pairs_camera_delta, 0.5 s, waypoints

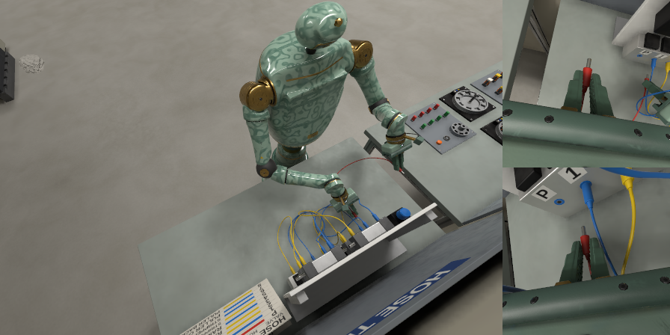R 473 212 1078, 61 69 39, -78 59 19, 12. L 628 -4 994, 33 85 40, -88 43 -18, 12. Base. Camera 1132, -6 -50 -86

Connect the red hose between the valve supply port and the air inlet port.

R: position x=+3 y=+9 z=+5 rotation rx=+0.2 ry=+1.5 rz=-1.0 grip=-12 | L: position x=+2 y=+2 z=-1 rotation rx=-0.1 ry=+0.1 rz=+0.0 grip=-11 | base forward=+0 left=+0 turn_left=+0.0
